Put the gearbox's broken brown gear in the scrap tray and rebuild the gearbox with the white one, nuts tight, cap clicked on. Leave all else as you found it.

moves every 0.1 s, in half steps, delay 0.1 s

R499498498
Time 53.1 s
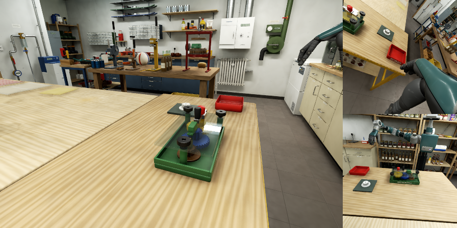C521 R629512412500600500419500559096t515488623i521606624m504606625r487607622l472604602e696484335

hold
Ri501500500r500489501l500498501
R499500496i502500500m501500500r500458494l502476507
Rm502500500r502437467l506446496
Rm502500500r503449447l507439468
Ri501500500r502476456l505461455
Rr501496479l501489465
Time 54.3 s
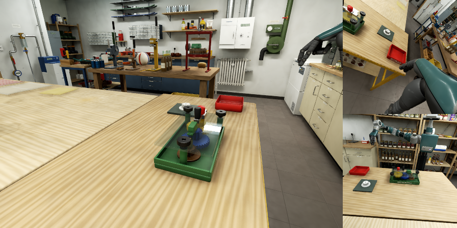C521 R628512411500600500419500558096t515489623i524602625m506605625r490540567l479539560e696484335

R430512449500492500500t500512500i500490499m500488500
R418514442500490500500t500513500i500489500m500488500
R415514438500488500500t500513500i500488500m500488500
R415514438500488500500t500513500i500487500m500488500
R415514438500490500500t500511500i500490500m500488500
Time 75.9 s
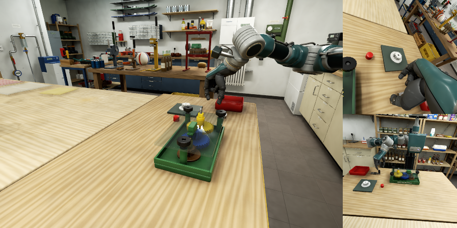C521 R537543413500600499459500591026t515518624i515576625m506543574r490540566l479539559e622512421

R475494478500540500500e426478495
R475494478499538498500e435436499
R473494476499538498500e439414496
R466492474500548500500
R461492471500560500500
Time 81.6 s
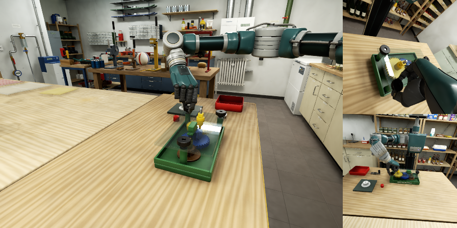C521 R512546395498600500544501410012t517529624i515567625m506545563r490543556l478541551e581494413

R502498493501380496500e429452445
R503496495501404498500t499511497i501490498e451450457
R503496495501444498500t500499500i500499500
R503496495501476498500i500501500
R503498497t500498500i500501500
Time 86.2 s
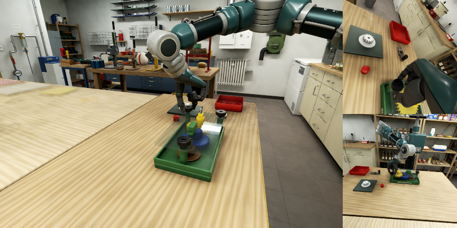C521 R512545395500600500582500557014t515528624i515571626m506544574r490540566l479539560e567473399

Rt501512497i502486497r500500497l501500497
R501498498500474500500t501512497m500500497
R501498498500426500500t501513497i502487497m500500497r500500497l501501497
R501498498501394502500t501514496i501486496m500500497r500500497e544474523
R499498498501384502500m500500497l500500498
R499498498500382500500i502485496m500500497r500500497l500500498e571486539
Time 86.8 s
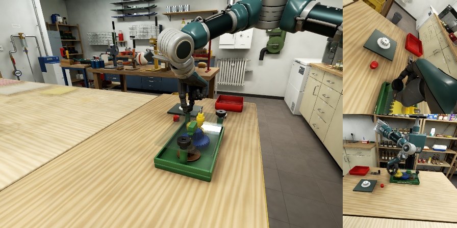C521 R513545395500600500547500588012t515529624i515568625m507544569r490540562l479540555e573470402

R499500496500382500500m500500497l500500498e587514553
R499500496501382502500
R499498496501382502500m500500497r500501498l500501498
R499498496501386502500e602530539
R498498494501394502500
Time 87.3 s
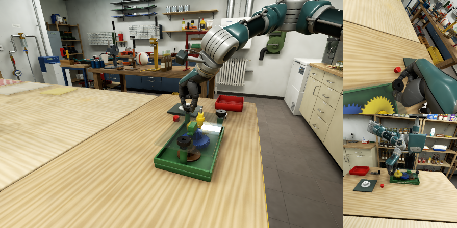C521 R513545395501600500442501582012t514529624i515568625m507544565r491540559l479540553e596473415

R500498494501402502500t503515496i502486496m500501499r499501499l500501499
R498498494500414500500
R498498494498424501500e535514507
R498498494499428502500t504515496r500501499
R498498494499428502500e513540509
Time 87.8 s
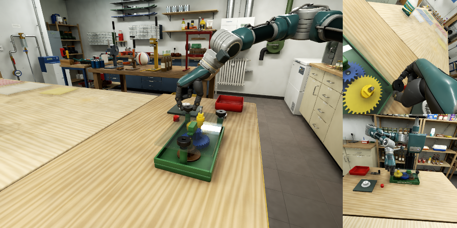C521 R513545395501600500400501508012t513528624i515567625m507545563r490541557l478541551e613479420

R498498492500428500500e499560511
R500500492500428500500e488558508
R500500492498422501500
R500500492498414499500
R500500492499406498500
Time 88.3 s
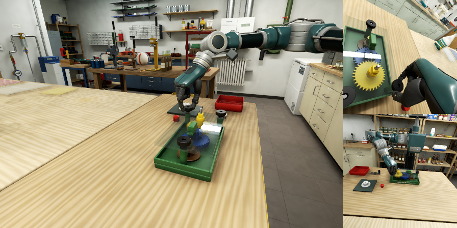C521 R513545396499600501417500444013t515527624i515566625m507545563r490542556l478541551e611491421

R502500491499394498500
R501500489499384498500t501516496i502488497r500501499e398508474
R501500489498380499500e389504464
R502500491499380498500e388504456
R504502491499380496500e397504449
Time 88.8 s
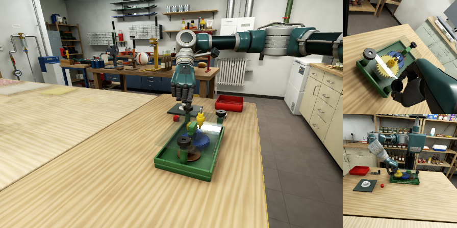C521 R512545395498600501502501400013t516527624i515566625m507545563r490543556l478541551e589494416

R504502491501380496500e407496447
R502502491501380498500e421472447
R502502493501386498500t500512497i501491498e441454452
R503500495501424496500t499504499i500497499
R503502495501464496500t499499500i500500499e483484482
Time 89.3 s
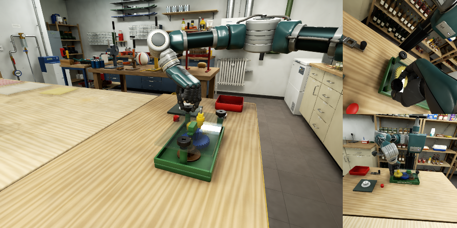C521 R512545395498600499590501456013t517528624i515567625m507545563r490543556l478541551e568488404

R503502495501486498500t498498500i500501500
Rt499498500i501501500
Rt499498500i500502500
Rt499494500i500504500m500500502r500499501l500499501
Ri500504501m500499506r500499502l501498503
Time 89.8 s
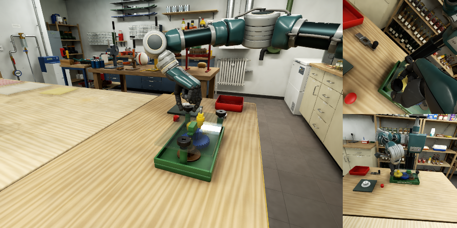C521 R512546395500600500596500471017t517525625i515569625m507545563r490543556l478541551e566485402

Rt499497500m500498507r500498506l500498505
R503498497t499499500i500501500m500499507r500499504
Rm500500505r500497504
Rt499500500r500498503l501500502
Rm499500502r500499503
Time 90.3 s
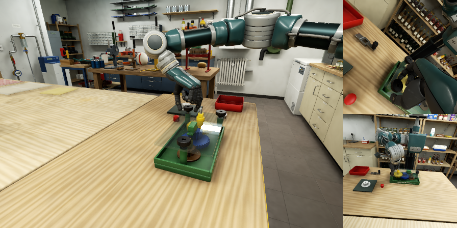C521 R513546395500600500596500471023t516520625i515573625m507543572r490540561l478539556e566485402

R501498498l501500502
Rm500500501r500500502l500500502
R501498498500526500500r500501502
R501498498500570500500
R504498499500600500500l500500501e538514531
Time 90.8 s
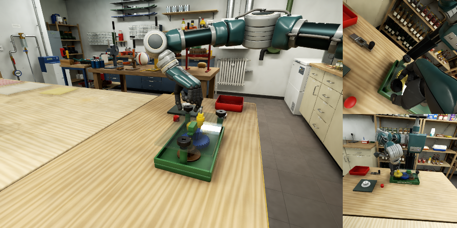C521 R513545394500600500590500457023t515520625i515573625m506543574r490540565l479539559e567486402

R504498499500608500500e556504539
R501498498500610500500
R501498498500610500500e582500544
R501498498498610501500
R501496498499612502500e597492538
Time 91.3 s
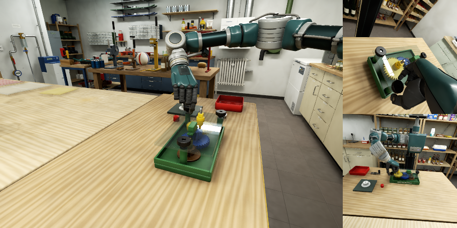C521 R513546395501600501512500401023t515520625i515573625m507543574r490540566l478539560e583487413

R501498498501612502500
R503498495501610502500
R501498496501602502500e580480511
R501498496499590502500
R501498496501580502500e538462496
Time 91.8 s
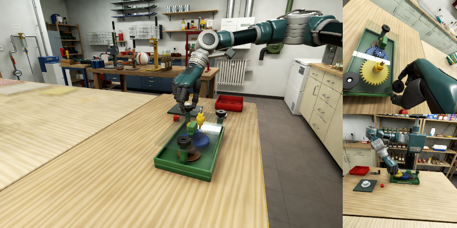C521 R513545395501600500423501436023t515520625i515573625m507543574r490540566l478539560e607483420

R501498496500572500500
R501496496500568500500e515476496
R501500496500566500500e509500502
R501500498500566500500e504516505
R501500498500574500500e489526505
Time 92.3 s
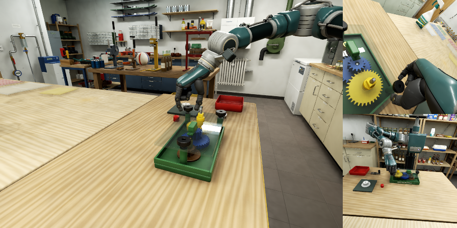C521 R513545395501600500400501496023t515520625i515573625m507543574r490540566l478539560e614477419

R499498498501580502500e476530504
R498496499501588502500e456520499
R499498498500600500500
R499498496500608500500
R499498496501610498500e400480469
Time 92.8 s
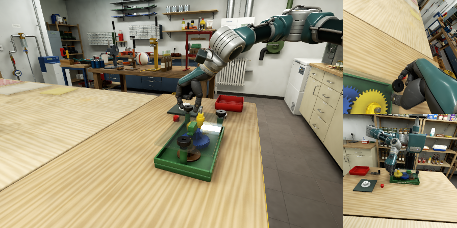C521 R513545395500600499430500571023t515520625i515573625m507543574r490540566l478539560e604481419

R501500498501610498500e400474459
R501500498499612498500e404478454
R502498499499612498500
R501500498499610498500e425490454
R501500498499610498500t500506500i500496500e432482450
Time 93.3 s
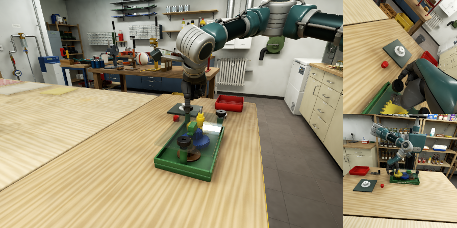C521 R513545395499600499525501597023t515520625i515573625m507543574r490540566l478539560e579477409

R501496498501610498500e442486454
R501496498501586498500t500506500i500496500e460496467
R501498498500542500500t500505500i500496500
Rt500505500i500501500
Rt500503499i500497499
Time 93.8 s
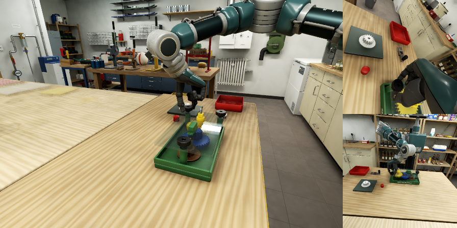C521 R513545395500600500582500557015t515526625i515570625m507543574r490540566l478539560e567474399

Rt501509497i501491498m500500498r500500498l501500498
Rt501515495i501485496m500500497r500500497
R501498498500492500500t501515496m500500497l501500497
R501498498500450500500t501513497i502488497m500500497r500500497e514484505
R501498498501406502500t501508499i502493499m500500497r500500497l501500497
R501498498501386502500t500505499i501494499m500500497
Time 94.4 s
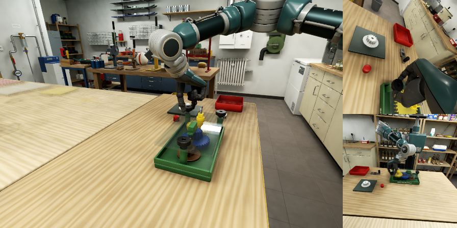C521 R513545395500600500572500569013t515528624i515568625m507543571r490540563l479539557e569472400

R501498498500384500500t500506499i501493499m500500497r500500497l500500498e566484536
R499500498500382500500t500508498i501491498m500500497l500500498
R499500496500382500500t500510497i502490498m500500497r500500497l500500498e591520554
R501498496500382500500t500510497m500500497r499501498l500501498
R503498497501384502500t499508498i501491498
